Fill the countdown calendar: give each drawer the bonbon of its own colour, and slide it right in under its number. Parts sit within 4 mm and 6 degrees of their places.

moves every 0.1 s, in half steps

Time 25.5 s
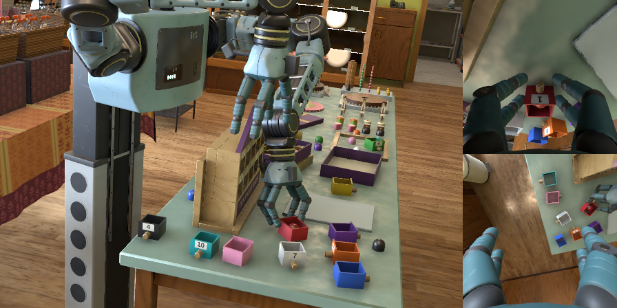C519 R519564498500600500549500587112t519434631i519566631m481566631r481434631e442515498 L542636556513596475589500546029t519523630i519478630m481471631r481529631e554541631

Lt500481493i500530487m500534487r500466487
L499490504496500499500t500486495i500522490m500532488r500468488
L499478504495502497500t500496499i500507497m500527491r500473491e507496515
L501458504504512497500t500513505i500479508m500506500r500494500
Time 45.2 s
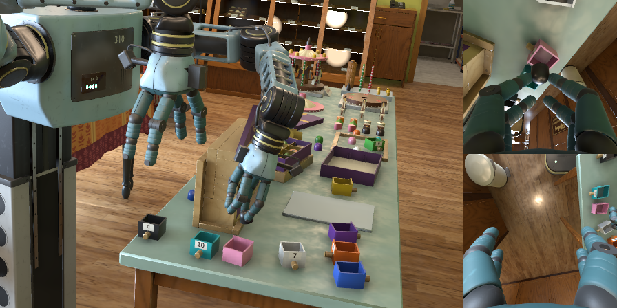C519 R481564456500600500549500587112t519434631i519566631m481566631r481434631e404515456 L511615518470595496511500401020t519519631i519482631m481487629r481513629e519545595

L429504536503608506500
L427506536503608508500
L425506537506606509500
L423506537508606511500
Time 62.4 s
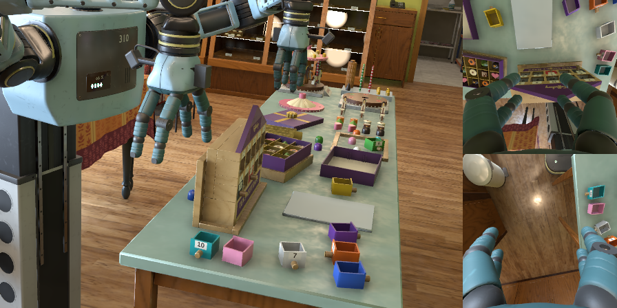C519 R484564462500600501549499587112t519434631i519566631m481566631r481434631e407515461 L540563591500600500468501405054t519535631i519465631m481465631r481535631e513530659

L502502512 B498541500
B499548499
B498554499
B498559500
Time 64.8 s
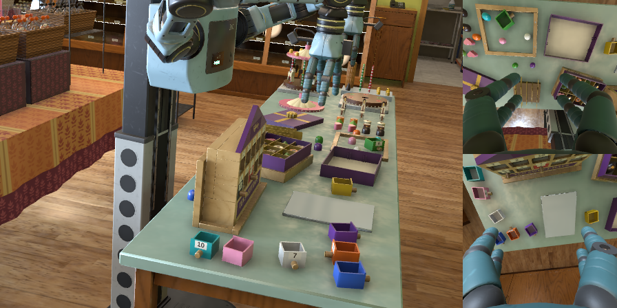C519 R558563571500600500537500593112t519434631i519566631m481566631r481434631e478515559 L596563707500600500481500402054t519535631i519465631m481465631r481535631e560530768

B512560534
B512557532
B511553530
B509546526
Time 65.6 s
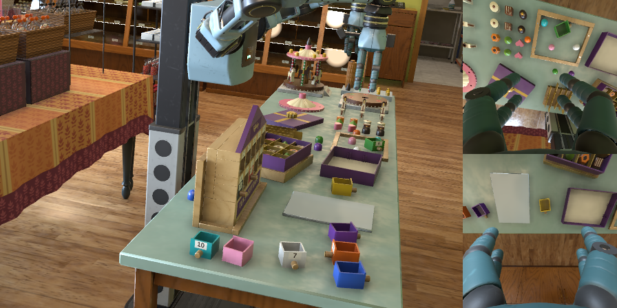C519 R590563615500600500524500597112t519434631i519566631m481566631r481434631e516515594 L610564754500600500494500400054t519535631i519465631m481465631r481535631e567530813

hold
hold
hold
hold
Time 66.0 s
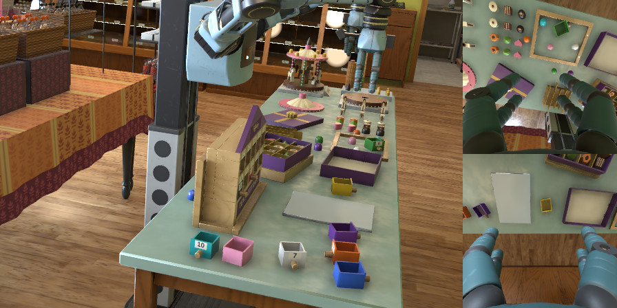C519 R590563613500600500524500597112t519434631i519566631m481566631r481434631e516515594 L609563753500600500494500400054t519535631i519465631m481465631r481535631e566530813

hold
hold
hold
hold
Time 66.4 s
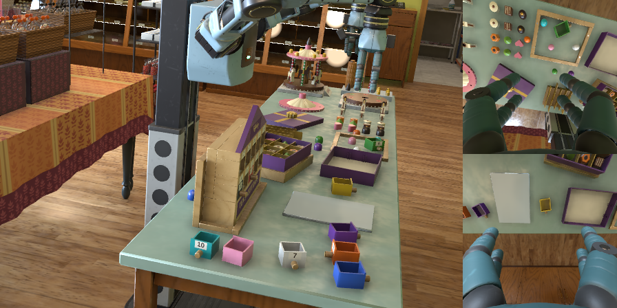C519 R590563614500600500524500597112t519434631i519566631m481566631r481434631e516515594 L610563753500600500494500400054t519535631i519465631m481465631r481535631e566530813

hold
hold
R500506512500498500500t500502500i500498500m500498500r500502500
R504514528500492498500t500512500i500488500m500488500r500512500
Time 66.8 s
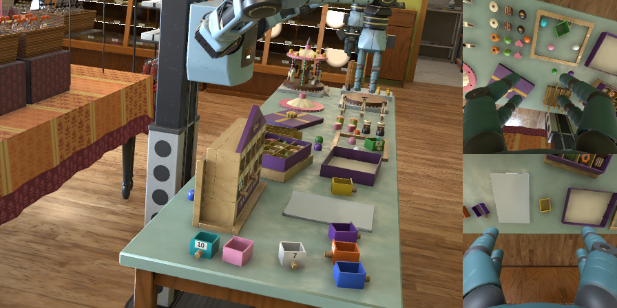C519 R590564615500600500524500597112t519435631i519565631m481565631r481435631e516515594 L610563753500600500494500400054t519535631i519465631m481465631r481535631e566530813

R511530555499484496500
R519544578499474494500t500511500i500489500m500489500r500511500
R524558599499466492500t500511499i500490499m500490499r500510499
R526566611500458490500t500511500i500489500m500489500r500511500
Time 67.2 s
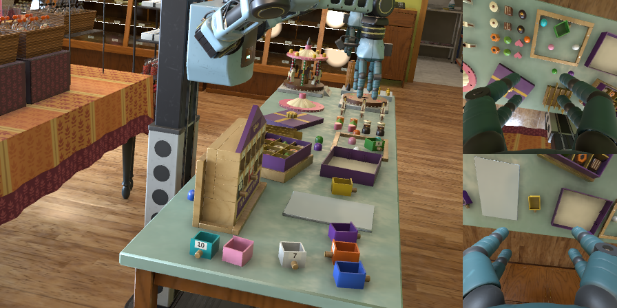C519 R594572629503600499508501600084t519451631i519551631m481551631r481449631e521515597 L610563753500600500494500400054t519535631i519465631m481465631r481535631e566530813

R527568619500450488500t500511500i500489500m500489500r500511500
R527570619502446488500t500512500i500488500m500488500r500512500e559508537
R527568617504442487500t500512500i500489500m500489500r500511500e561512541
R525568617506440487500t500512500i500489500m500489500r500511500
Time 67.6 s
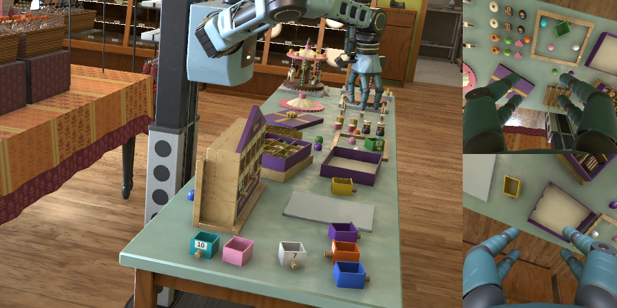C519 R600584649510600502475501597056t519465631i519538631m481538631r481462631e532516603 L610563753500600500494500400054t519535631i519465631m481465631r481535631e566530813

R527568615508438485500t500510500i500488500m500488500r500512500
R527568615508438485500t500505500i500494500m500494500r500506500
R527568615510438486500t500503500i500495500m500495500r500505500
R527568615510438486500t500503499i500496499m500496499r500504499
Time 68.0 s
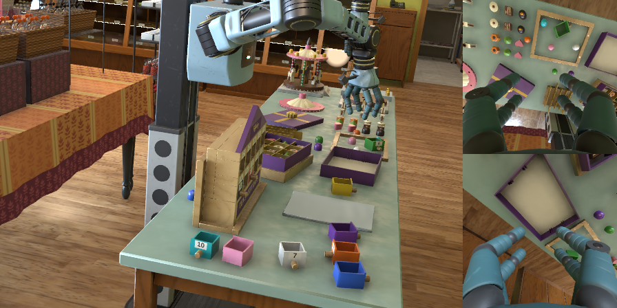C519 R605597670515598511442500581041t519472631i519530631m481530631r481470631e543521611 L610563753500600500494500400054t519535631i519465631m481465631r481535631e566530813

R529568615510438488500t500506498i500492498m500492498r500508498
R529568615510440488500t500502499i500497499m500497499r500503499
R529570615513442490500t500499500i500499500m500499500r500501500
R529570615513444490500t500497501
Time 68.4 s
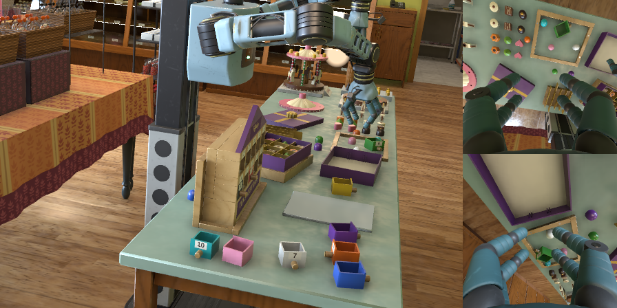C519 R610609691514597522417500555035t519475630i519526630m481526630r481474630e553531621 L610563753500600500494500400054t519535631i519465631m481465631r481535631e566530813

R529568615513450492500
R528564611511454494500
R524558597509464494500
R519548580507472495500
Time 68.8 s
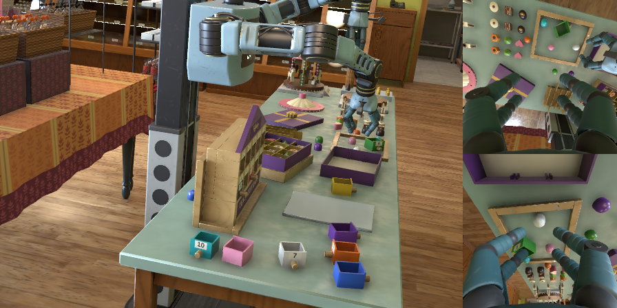C519 R615620710509595531405499531037t519473631i519526631m481526631r481474631e560545636 L610563754500600500494500400054t519535631i519465631m481465631r481535631e566530813

R513534555505482495500
R508522535504490497500
R503510518
hold
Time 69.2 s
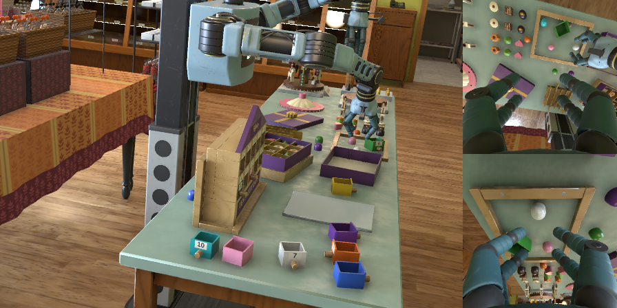C519 R617624716508594533403499525037t519473631i519526631m481526631r481474631e561551644 L610563753500600500494500400054t519535631i519465631m481465631r481535631e566530813

hold
R498498498500500498500
hold
R498502498
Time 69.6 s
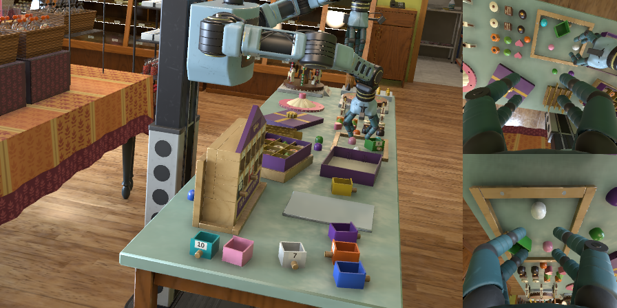C519 R617624716509594533403500525037t519473631i519526631m481526631r481474631e561551645 L610563753500600500494500400054t519535631i519465631m481465631r481535631e566530813

R500516498
R500534498
R500546498
R500552500
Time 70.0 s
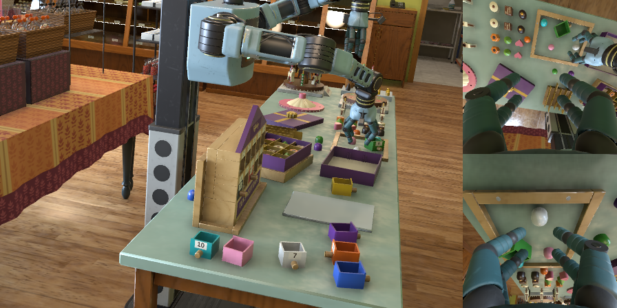C519 R618630716509594533403500525037t519473631i519526631m481526631r481474631e561554646 L610563753500600500494500400054t519535631i519465631m481465631r481535631e566530813

R498542498
R498528498t500505500i500495500m500495500r500505500
R498514498t500511500i500489500m500489500r500511500
Rt500501500i500497500m500497500r500503500
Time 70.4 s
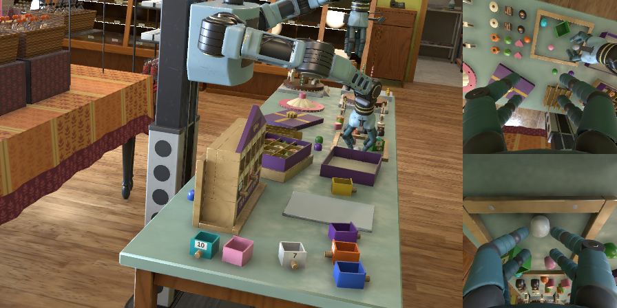C519 R618635716509594533403500525024t519480631i519520631m481520631r481480631e561557648 L610563753500600500494500400054t519535631i519465631m481465631r481535631e566530813

Rt500504499i500493499m500493499r500507499
Rt500505500i500496500m500496500r500504500
Rt500505499i500495499m500495499r500505499
Ri500496499m500496499r500504499
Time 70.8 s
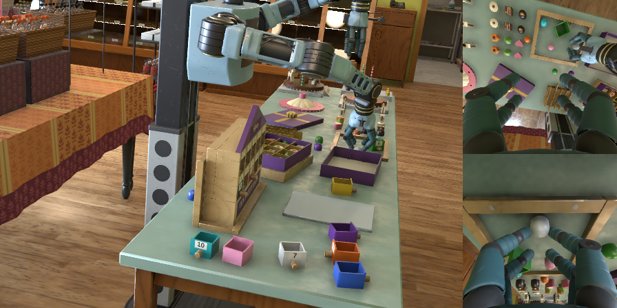C519 R618635716509594533403500525021t519482631i519519631m481515630r481484630e561558648 L610563753500600500494500400054t519535631i519465631m481465631r481535631e566530813

Rt500504499i500493498m500496499r500504499
hold
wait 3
R496496499i500493498m500499500r500501500
R496486499
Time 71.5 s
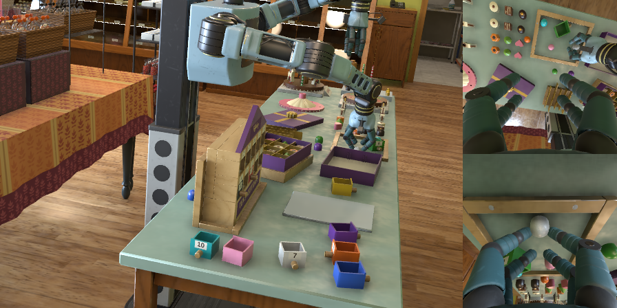C519 R618635716509594533403500525020t519482631i519518631m481512629r481488629e561558648 L610563753500600500494500400054t519535631i519465631m481465631r481535631e566530813

R495472497
R495450493500498500500
R493432481
R486424450500496500500e496446440
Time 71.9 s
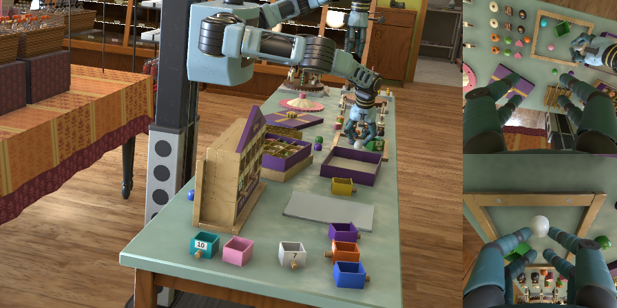C519 R617628715509594533403500525020t519482631i519518631m481512629r481488629e561553645 L610563754500600500494500400054t519535631i519465631m481465631r481535631e566530813

R476430415500494500500e488446411 Le500498500
R469448381500492500500e473456385
R463466360500490502500e462470379
R459482349500488502500
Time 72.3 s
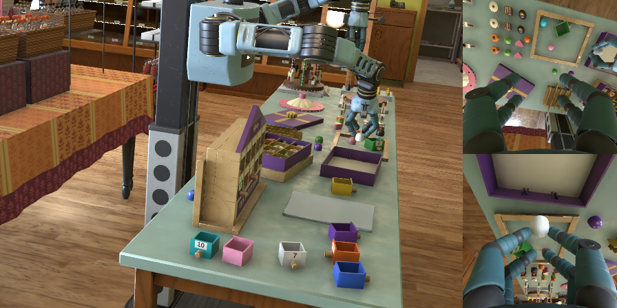C519 R613618698508594533402501521020t519482631i519518631m481512629r481488629e557544626 L610563753500600500494500400054t519535631i519465631m481465631r481535631e566530813

R459492347500488502500
R459498347500486502500
R459500347500486502500
R459500345500486502500
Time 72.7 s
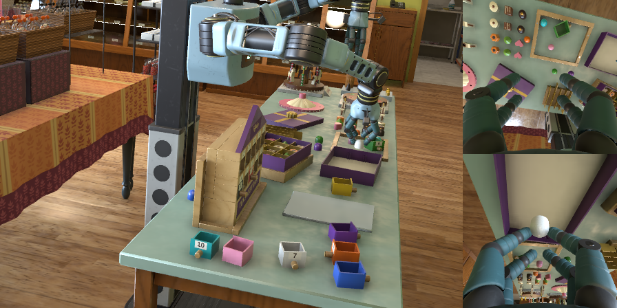C519 R606617671505594534401501513020t519482631i519518631m481512629r481488629e546543606 L610563753500600500494500400054t519535631i519465631m481465631r481535631e566530813

R459502345498486502500
R459502345498486500500
R459502347498486500500e426506443
R459502347498486500500e430502453
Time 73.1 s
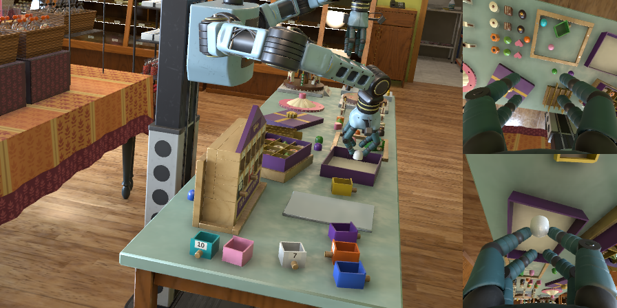C519 R600617644503594534400501505020t519482631i519518631m481512629r481488629e531545593 L610563753500600500494500400054t519535631i519465631m481465631r481535631e566530813

R459500347498486502500
R459500347498488502500
R459500347500488502500
R459502347500490500500
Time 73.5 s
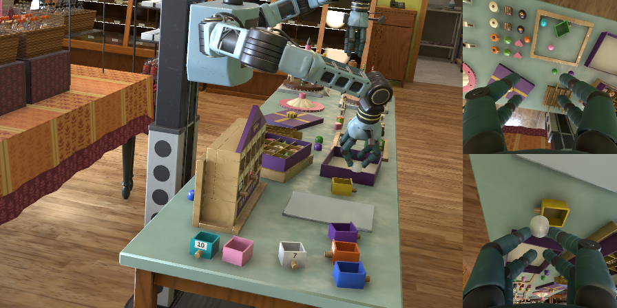C519 R593617618500594535400500498020t519482631i519518631m481512629r481488629e520546586 L610563753500600500494500400054t519535631i519465631m481465631r481535631e566530813

R460502353498490500500
R463504370498492500500
R468506392498494500500
R478510425498496500500
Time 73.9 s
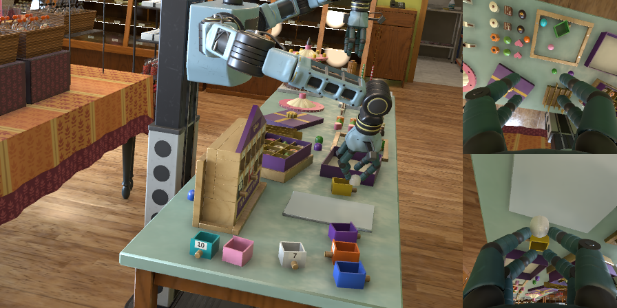C519 R587617594498594535400501493020t519482631i519518631m481512629r481488629e513548584 L610563753500600500494500400054t519535631i519465631m481465631r481535631e566530813

R486514454
R493512479
Re508498501
hold
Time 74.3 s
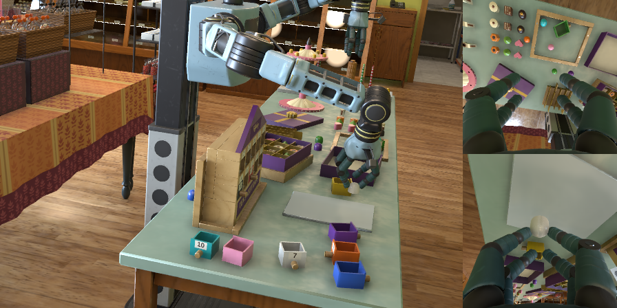C519 R585620588498594534400501492020t519482631i519518631m481512629r481488629e513548584 L610563753500600500494500400054t519535631i519465631m481465631r481535631e566530813

hold
hold
hold
B498495500
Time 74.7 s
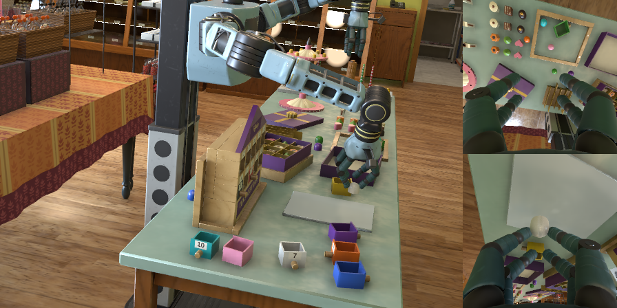C519 R585620588498594534400500492020t519482631i519518631m481512629r481488629e513548584 L610563753500600500494500400054t519535631i519465631m481465631r481535631e566530813

B495485500
B491474500
B488464500
B485455499
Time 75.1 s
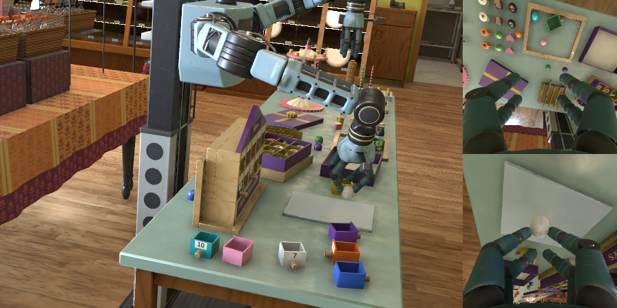C519 R578619577498594534400500492020t519482631i519518631m481512629r481488629e507548575 L603563742500600500494500400054t519535631i519465631m481465631r481535631e561530804

B482449499
B481444500
B480440500
B479439499
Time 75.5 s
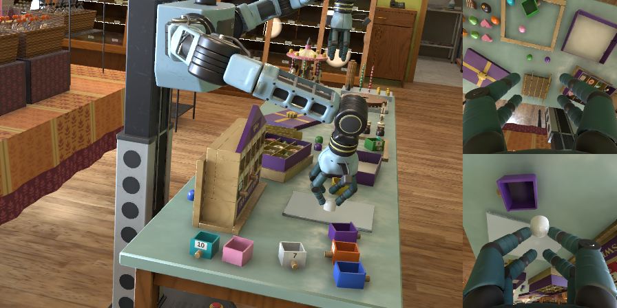C519 R563619555498594534400500492020t519482631i519518631m481512629r481488629e494548554 L588563720500600500494500400054t519535631i519465631m481465631r481535631e547530782

B479439499
B480441500
B482446500
B484453499
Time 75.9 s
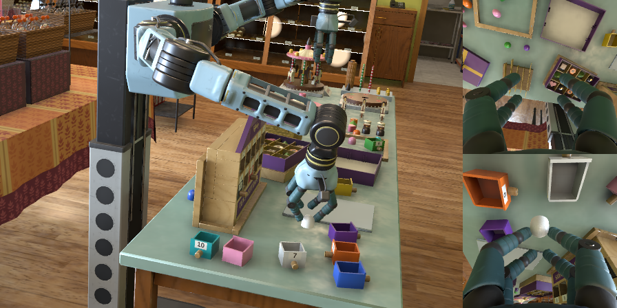C519 R548620532498594534400501492020t519482631i519518631m481512629r481488629e479548531 L573563696500600500494500400054t519535631i519465631m481465631r481535631e532530760

B486460499
B489468500
B493478500
B496489500
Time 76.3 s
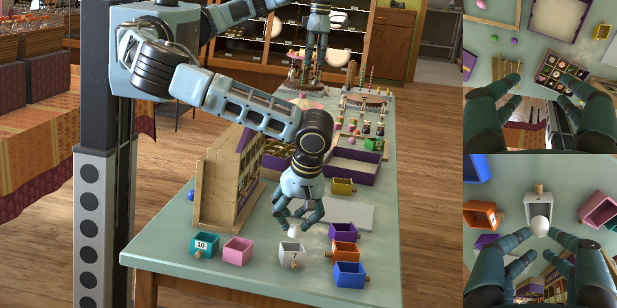C519 R541620521498594534400501492020t519482631i519518631m481512629r481488629e470548518 L566563686500600500494500400054t519535631i519465631m481465631r481535631e524530747

hold
hold
hold
hold
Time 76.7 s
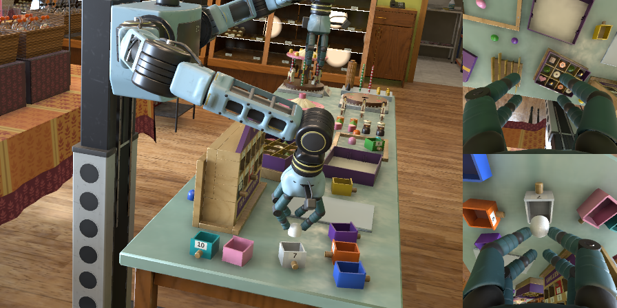C519 R542619522498594534400500492020t519482631i519518631m481512629r481488629e470548518 L567564687500600500494500400054t519535631i519465631m481465631r481535631e524530746

hold
hold
hold
hold
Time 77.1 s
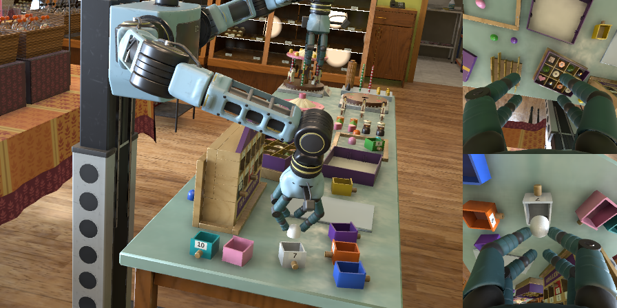C519 R541620521498594534400501492020t519482631i519518631m481512629r481488629e470548517 L567563686500600500494500400054t519535631i519465631m481465631r481535631e524530746

R499500504
R499510504
R501520504
R503530504500498500500
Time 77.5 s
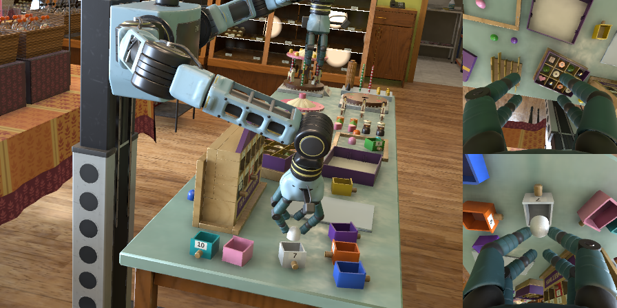C519 R542622522498594534400500492020t519482631i519518631m481512629r481488629e470548518 L567563686500600500494500400054t519535631i519465631m481465631r481535631e524530746

R503534504
R501530504
R498522502500500500500i500495499
R496514503t500501500i500498500
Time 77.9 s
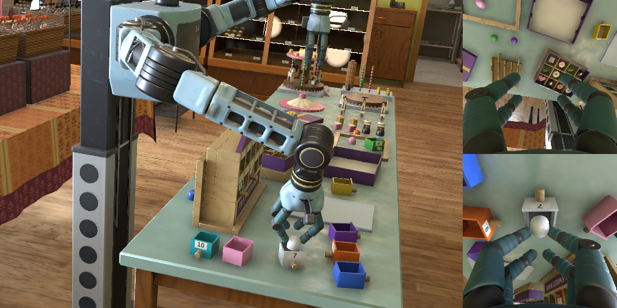C519 R542627522497594534400500491020t519482631i519518631m481512629r481488629e472550518 L567563686500600500494500400054t519535631i519465631m481465631r481535631e524530746

Rt500499500i500501500m500501500r500499500
R498502502t500496500i500503500m500504500r500496500
Rt500495499i500505499m500506500r500494500
Rt500485500i500515500m500518501r500482501
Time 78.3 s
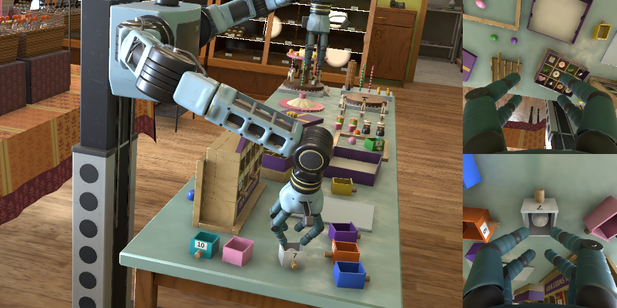C519 R542628522497594534400500491028t519477631i519522631m481516630r481484630e473551518 L567563686500600500494500400054t519535631i519465631m481465631r481535631e524530746

Rt500488500i500512500m500517501r500483501
R498492500t500492500m500514501r500486501
R498486498i500504500m500508501r500492501
R500486486498500500500
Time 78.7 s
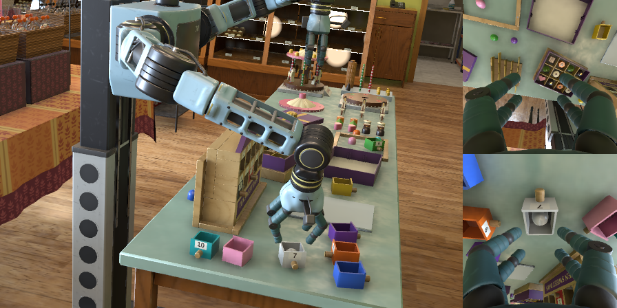C519 R542627522497594534400500491049t519467631i519532631m481531631r481469631e472550518 L567563686500600500494500400054t519535631i519465631m481465631r481535631e524530746

R499492470496500501500
R501500459494500499500
R501508457
R501508469496500499500
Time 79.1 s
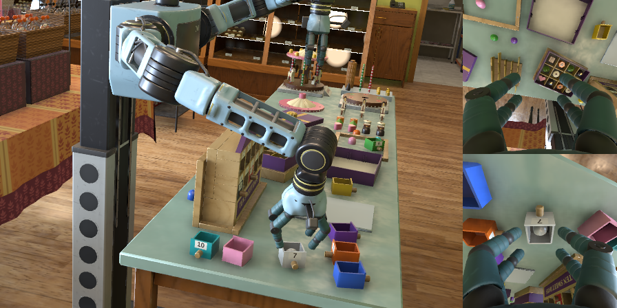C519 R543627515497595532400500491049t519467631i519533631m481532631r481468631e474551519 L567563686500600500494500400054t519535631i519465631m481465631r481535631e524530746

hold
hold
hold
hold
R500512486
